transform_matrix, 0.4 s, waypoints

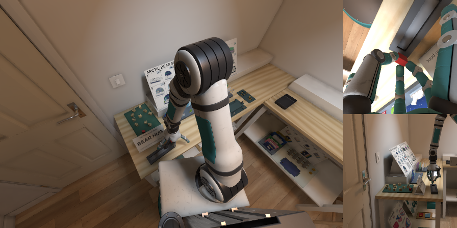R 351 125 888, 0 -1 -100, 100 10 -1, 18, tips 0 -17 147, 100 -32 140, 11 16 148, -8 11 146, -100 -33 139. Base. Camera 12 179 1703, 56 -8 -82, -13 -99 0
matrix: -0.097 0.995 -0.004 0.351 0.995 0.097 -0.008 0.125 -0.007 -0.005 -1.000 0.888; gripper: 0.018; thumb: 0.000 -0.017 0.147; index: 0.100 -0.032 0.140; middle: 0.011 0.016 0.148; ring: -0.008 0.011 0.146; little: -0.100 -0.033 0.139
base: 0.000 0.000 0.000

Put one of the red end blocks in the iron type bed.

matrix: -0.158 0.987 -0.004 0.342 0.987 0.158 -0.001 0.139 0.000 -0.004 -1.000 0.871; gripper: 0.003; thumb: 0.000 -0.012 0.145; index: 0.101 -0.032 0.139; middle: 0.007 0.008 0.144; ring: -0.006 0.011 0.146
